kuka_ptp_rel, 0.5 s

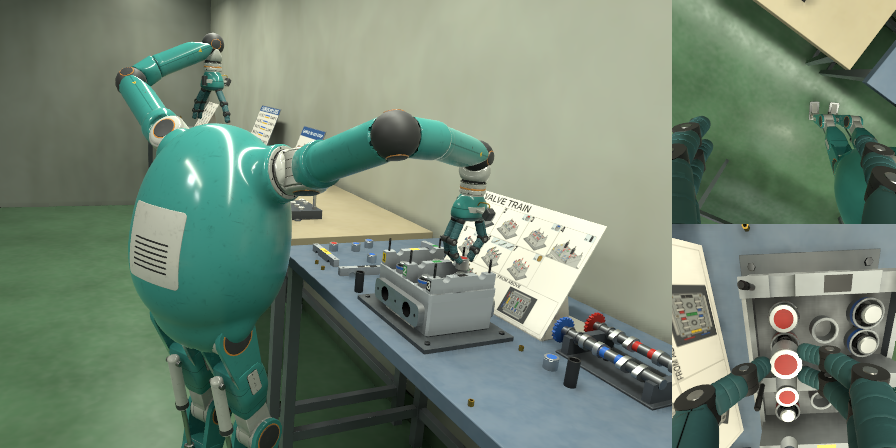R joints 83 133 -87 113 109 -79 -154, 219 -571 1028, -1 0 -100, -87 49 1, 23, tips 0 -20 145, 12 20 147, -12 19 146. L joints 146 99 -106 95 -62 115 -65, 337 429 1256, 0 0 -100, 0 -100 0, 126, tips 0 75 145, 12 -74 147, -12 -74 147. Torso joints 484. Base. Camera -1003 -1058 1400, 79 56 -24, 59 -81 7

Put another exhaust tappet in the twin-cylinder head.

R: PTP_REL {A1 -0.35, A2 -0.25, A3 -0.58, A4 0.14, A5 -0.20, A6 0.96, A7 0.98}
R: GRIP(7.7)
